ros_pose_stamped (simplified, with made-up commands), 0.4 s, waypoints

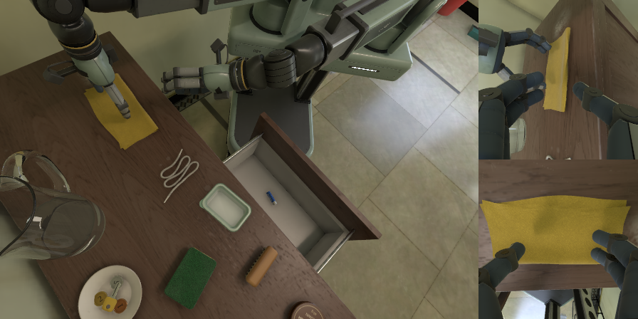R 414 -551 270, 1 -2 -100, -70 -71 0, 79, tips 0 -49 145, 12 47 147, -12 47 146. L 385 -409 308, -1 -90 -44, -41 41 -82, 34, tips 0 26 146, 12 -25 147, -12 -25 146. Camera 726 -295 759, -37 10 -92, -7 99 14
right_pose: {position: {x: 0.4145, y: -0.5513, z: 0.2704}, orientation: {x: 0.925, y: -0.380, z: 0.009, w: 0.006}}
right_gripper: {position: 0.0790}
right_thumb: {thumb_x: 0.0000, thumb_y: -0.0486, thumb_z: 0.1454}
right_index: {index_x: 0.0115, index_y: 0.0475, index_z: 0.1468}
right_middle: {middle_x: -0.0115, middle_y: 0.0474, middle_z: 0.1464}
left_pose: {position: {x: 0.3853, y: -0.4094, z: 0.3077}, orientation: {x: 0.175, y: -0.831, z: 0.516, w: 0.113}}
left_gripper: {position: 0.0339}
left_thumb: {thumb_x: 0.0000, thumb_y: 0.0261, thumb_z: 0.1456}
left_index: {index_x: 0.0115, index_y: -0.0248, index_z: 0.1466}
left_middle: {middle_x: -0.0115, middle_y: -0.0250, middle_z: 0.1464}

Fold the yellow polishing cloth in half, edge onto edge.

right_pose: {position: {x: 0.4154, y: -0.5502, z: 0.2525}, orientation: {x: 0.922, y: -0.387, z: 0.004, w: 0.003}}
right_gripper: {position: 0.0792}
right_thumb: {thumb_x: 0.0000, thumb_y: -0.0489, thumb_z: 0.1454}
right_index: {index_x: 0.0115, index_y: 0.0476, index_z: 0.1468}
right_middle: {middle_x: -0.0115, middle_y: 0.0477, middle_z: 0.1464}
left_pose: {position: {x: 0.3860, y: -0.4092, z: 0.3073}, orientation: {x: 0.175, y: -0.831, z: 0.516, w: 0.113}}
left_thumb: {thumb_x: 0.0000, thumb_y: 0.0262, thumb_z: 0.1456}
left_index: {index_x: 0.0115, index_y: -0.0249, index_z: 0.1465}
left_middle: {middle_x: -0.0115, middle_y: -0.0251, middle_z: 0.1463}
